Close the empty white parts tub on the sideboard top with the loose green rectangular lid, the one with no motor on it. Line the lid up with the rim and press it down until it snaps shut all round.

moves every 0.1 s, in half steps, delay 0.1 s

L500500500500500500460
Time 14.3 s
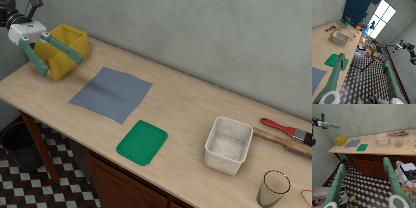C546 R493655271507538592599512488124e433647152 L442635411575534444455465418124e324652454

L518522500500496503460
L545558500501488507460
L564580499504482510460
L569584500505482512460
L562576501505486512469
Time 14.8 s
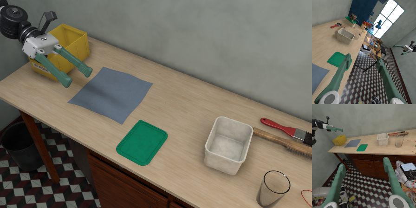C546 R493655271507538592599512488124e433647152 L454650410578541453466463413072e327649456

L549562501506490510500e525450526
L543552500508494509500e525440528
L537548499507496507500e531444523
L531540502507496507500
L527532503505498506500
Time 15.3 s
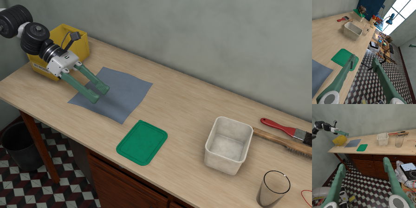C546 R493655271507538592599512488124e433647152 L465664410576550459473466410055e333638462

L524530500505500506500
L523530501507500505500e537510502
L524532500508500506500e540520499
L530540500509502508500e554542492
L535548501512504511500
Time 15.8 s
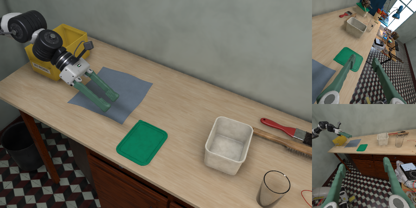C546 R493655271507538592599512488124e433647152 L473674410573557462475471408055e347640463

L540554499516506512500
L545560500519508512500
L551572497523512517500
L554580497526514517500
L552578499530516516500
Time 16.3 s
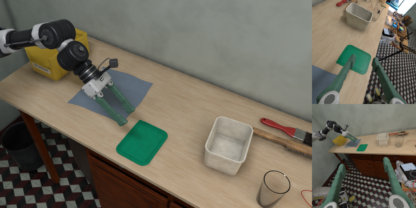C546 R493655271507538592599512488124e433647152 L484690410562571467470483406055e366650458

L548578500530516516500
L547574501529516514500e590492468
L533554500522512513500e565486480
L514522501e529492490
L500506500503500500500
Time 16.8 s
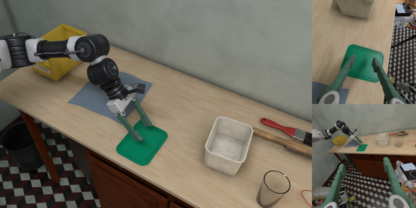C546 R493655271507538592599512488124e433647152 L496708410547585477458499409055e391652450

hold
hold
L505514503
L512538505
L511548503
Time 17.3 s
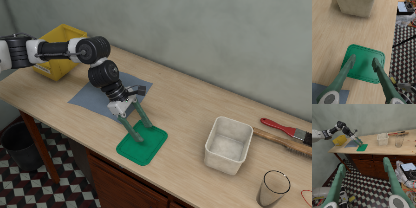C546 R493655271507538592599512488124e433647152 L496710410548585478458500409055e391652450

L507538502
L501526499501498499500
L497522497501496499500
L492514491500488500500
L484510482500476500500
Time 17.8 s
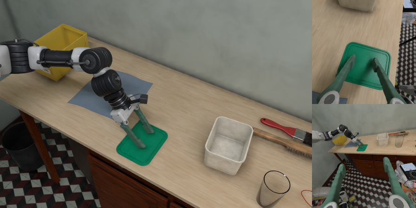C546 R493655271507538592599512488124e433647152 L497718410549585479460500408055e390656448

L480510475500468500500
L478510472500466503500
L476512470500468503500
L478510472500468500500
L478510472499466501500
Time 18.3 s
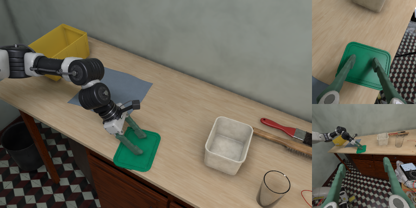C546 R493655271507538592599512488124e433647152 L492718404553584494488500401055e388660446

L476510470500466503500
L483510478501474501500e525504483
hold
hold
hold
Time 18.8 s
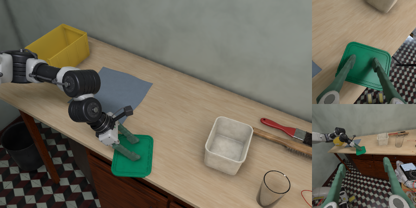C546 R493655271507538592599512488124e433646152 L489718399554584505509500400055e392662443

L499486499486496494500
L499464496475490484500
L496456493471488480500
L487466485470488478500
L479480479470488478500
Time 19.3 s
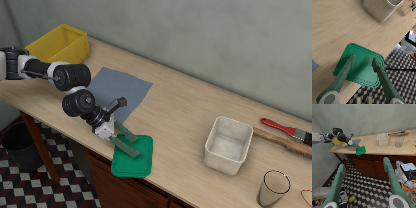C546 R493655271507538592599512488124e433646152 L488712397563578495515482403055e384662447

L475492474470488478500
L472496471469488480500
L469496471469488480500
L468496473470488478500
L468496473470488478500
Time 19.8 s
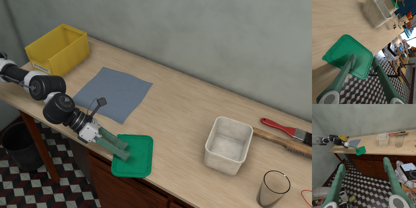C546 R493655271507538592599512488124e433646152 L479709389578560483520449416055e356667450

L470496473471486480500
L472496474471482480500
L473498476473480481500
L473498476476478482500
L472498477476476482500
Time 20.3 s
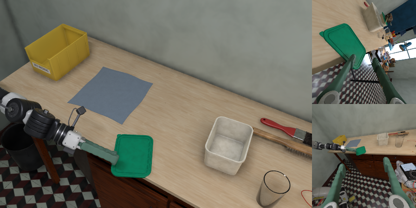C546 R493655271507538592599512488124e433646152 L471708382590541484522426436055e338678441

L472498477476474482500
L473498479476474482500
L473498479476476482500
L474500480476476482500
L477504483477476483500
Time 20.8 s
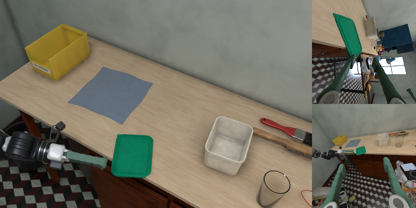C546 R493655271507538592599512488124e433646152 L464708377597523497521410461055e322692418

L484514488477474483500
L492522494478474482500
L499528499480474480500
L501532501481474482500
L500534503480474483500
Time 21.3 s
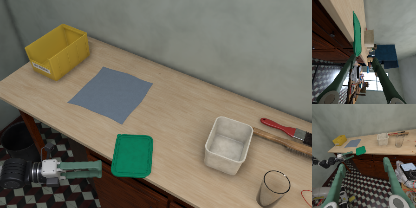C546 R493655271507538592599512488124e433646152 L461714376598508518511402484055e318700393

L500534503480474483500
L507530505483476483500
L515524508487480488500
L529514514492488494500
L542506517496496498500
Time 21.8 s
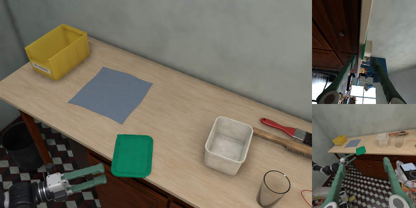C546 R493655271507538592599512488124e433646152 L465721377593499536500400499055e324705375

L547502520
L546500518
L528500510
L508500503
hold
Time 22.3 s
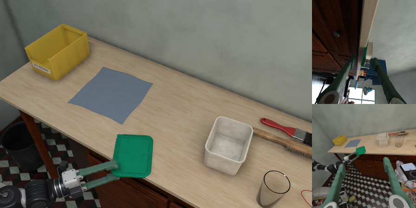C546 R493655271507538592599512488124e433646152 L474721381593500536500400500055e331707376

hold
R500500500 L500500500500500500460
L500500500500500500460
L500500500500500500460
L500500500500500500460
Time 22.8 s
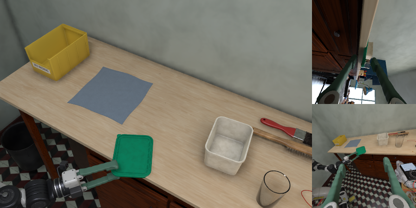C546 R493655271507538592599512488124e433646152 L474721381593500536500400500042e331707376

L500500500500500500465
hold
hold
hold
L500496500
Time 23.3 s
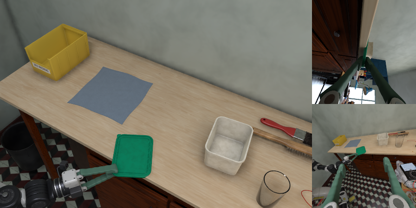C546 R493655271507538592599512488124e433646152 L474721381593500536500400500001e331707376

L504476502
L513454502500502500500
L528440504500504500500
L544436507501506499500
L559432509501510499500
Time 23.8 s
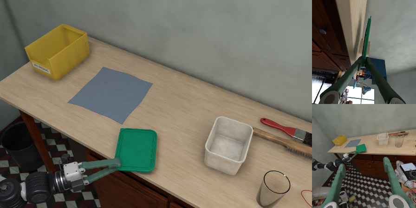C546 R493655271507538592599512488124e433646152 L478711382594500534500400500001e333707378

L567430510500512500500
L570430510500512500500
L572434511500512500500
L577450512500514500500e572494548
L584468513500514500500e576488553
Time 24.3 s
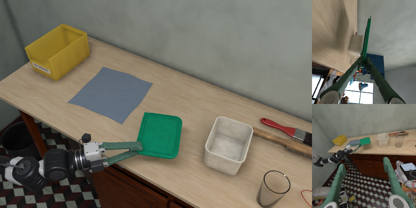C546 R493655271507538592599512488124e433646152 L497692385597500524500400500001e349708386

L591484515500514500500
L597496516500516500500
L598502514500518500500
L594504515500516500500
L586506515501514501500
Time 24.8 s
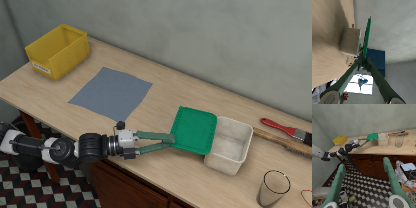C546 R493655271507538592599512487124e433646152 L526689389600499509499400500001e375702400

L577510512500514503500
L569514511499512501500
L556516509500510500500
L532512503
hold
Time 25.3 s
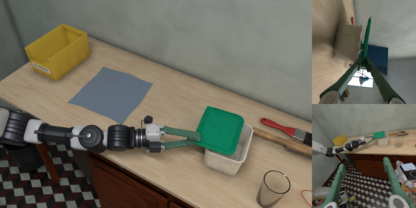C546 R493655271507538592599512487124e433646152 L542692392600499500499400500001e388696403

hold
hold
L500510497500502500500
L500520497
L500518497
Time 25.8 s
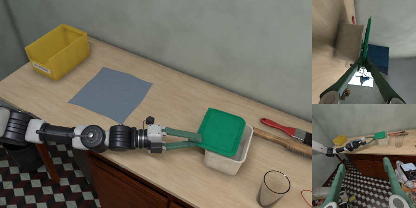C546 R493655271507538592599512488124e433646152 L542694392600499499499400500001e389695403

L500514500
L500512500
L500512500
hold
hold
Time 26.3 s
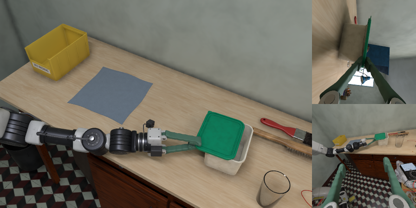C546 R493655271507538592599512488124e433646152 L543697391600499499499400500001e389696402

hold
L500500500500500500540
L500500500500500500540
L500500500500500500540
L500500500500500500540
L500500500500500500528
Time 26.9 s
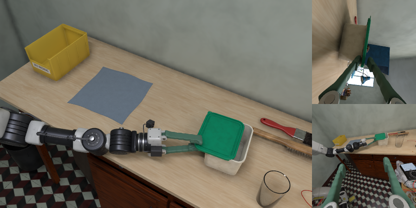C546 R493655271507538592599512488124e433646152 L543697391600500499500400500035e389696402

hold
hold
hold
L484500501497500503500
L460500501493498507500
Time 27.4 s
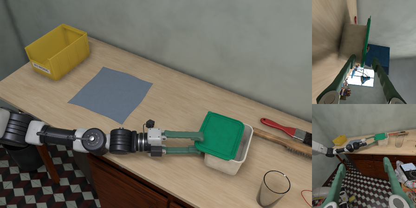C546 R493655271507538592599512488124e433646152 L542697391600500499500400500055e389696402

L446502503490496509500
L446500503488494511500
L461502508484494515500
L484502512479492519500
L499502517476490521500
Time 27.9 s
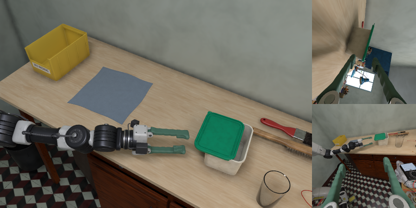C546 R493655271507538592599512488124e433647152 L530698393599514504513402515055e378699404

L505502517473490521500
L505502517475490523500
L505502517473490524500
L505500517473490524500
L505502517475492523500
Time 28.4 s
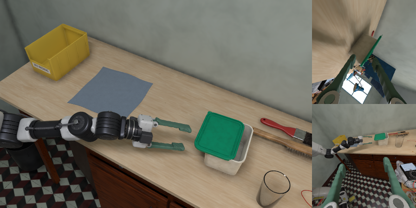C546 R493655271507538592599512488124e433646152 L531698398594533507528412539055e383698403

L506502519475492523500
L503502519473490524500
L505500517474490525500
L506500516474490525500
L508502515473490524500
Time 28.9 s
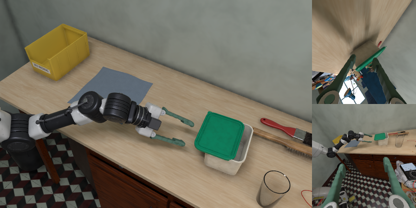C546 R493655271507538592599512488124e433646152 L532699402584554504541432561055e394695398

L509502513473490524500
L509500513474490525500
L509500513474490525500
L509502513473490524500
L509500513475490523500
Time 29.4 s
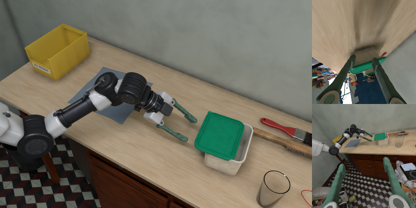C546 R493655271507538592599512488124e433646152 L534699406570571495546461580055e412686388

L509500513476490524500
L508500512474490525500
L508500512476490524500
L511498509476490521500
L515498505482492516500
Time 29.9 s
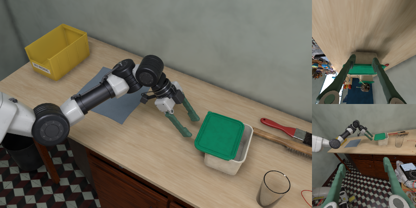C546 R493655271507538592599512487124e433646152 L537699409554582481544492590055e427670387

L523498496492496509500
L527500492498498504500
L526498490
L525500489
L526500490
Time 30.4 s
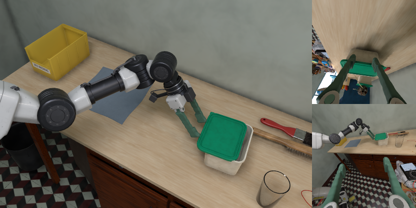C546 R493655271507538592599512488124e433647152 L544699407549584477541501591055e433658393

L519500494
hold
hold
hold
L509500495
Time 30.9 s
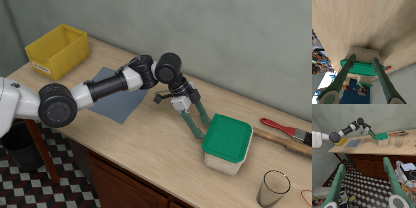C546 R493655271507538592599512488124e433646152 L547699407549584477541500591055e434656393

L515500492
L510498496
hold
hold
L493482504
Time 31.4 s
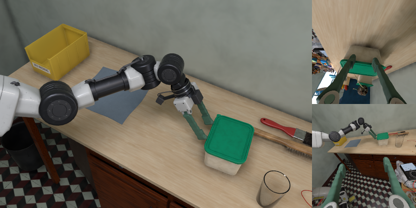C546 R493655271507538592599512488124e433646152 L549699406549584477541500591055e435654394

L488464505
L510462496500494497500
L536472484498486494500
L561482472496478493500
L576492468496474490500
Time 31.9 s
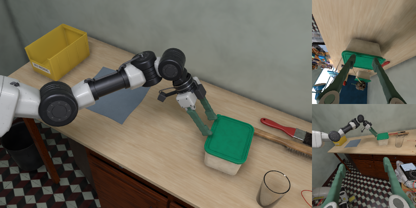C546 R493655271507538592599512488124e433646152 L553691404553582480534500594055e436653392

L578498468498472489500
L570500470499474490500
L545508481500484492500
L522518494502492496500
L507524499
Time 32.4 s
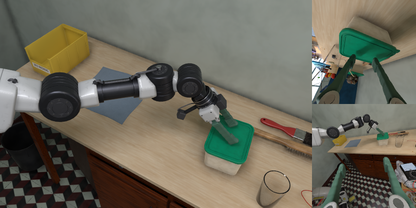C546 R493655271507538592599512488124e433647152 L569693397562578491515500599055e442642388

L503518500
L500522500
L500524500
L500532500
L500540500
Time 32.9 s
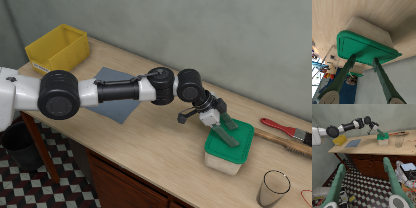C546 R492654271507538592599512488124e433646152 L570695397563577491515500599055e442641388

L499540499500500503500
hold
hold
L497542500
hold
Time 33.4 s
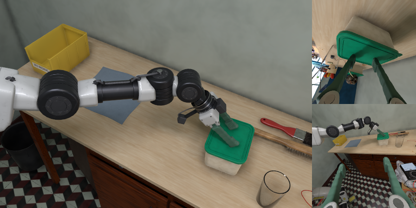C546 R492655271507538592599512488124e433647152 L570695397564576491515500599055e442641388

hold
hold
L499540499
Le502492509
L497532500501500504540
L497506500501500504540
